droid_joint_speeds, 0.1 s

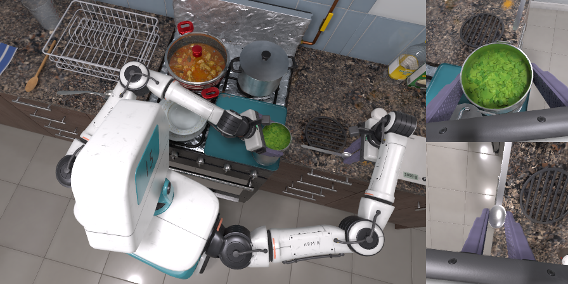R joints 110 63 -95 69 -86 106 -94, 487 -500 215, 0 0 -100, 98 17 0, 27. L joints 105 -2 -96 93 -109 49 51, 450 -245 197, 38 -60 -71, -84 -54 0, 109. Torso joints 408. Base. Camera 8 -163 1093, 35 12 -93, 41 -91 4

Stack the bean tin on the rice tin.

[0.00, 0.00, 0.00, 0.00, 0.00, 0.00, 0.00, 1.00, -0.07, -0.02, -0.06, 0.00, -0.11, -0.04, 0.06, 0.22, 0.000, 0.000, 0.000, 0.00]
